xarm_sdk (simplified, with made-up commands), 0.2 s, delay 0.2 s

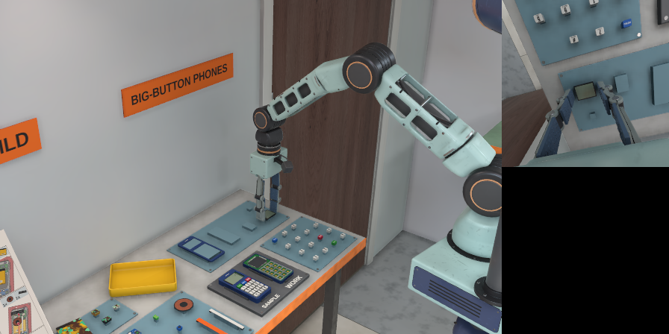R 610 102 29, 0 0 -100, -17 99 0, 51. Base. Camera -467 1121 898, 67 -59 -44, -66 -75 0
arm.set_servo_cartesian([610.0, 102.1, 29.2, 179.9, 0.1, -170.3])
arm.set_gripper_position(312)
base.move(0.0, 0.0, 0.0)

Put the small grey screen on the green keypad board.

arm.set_servo_cartesian([609.9, 102.2, 29.3, 180.2, -0.3, -170.3])
arm.set_gripper_position(219)
base.move(0.1, 0.1, 0.0)
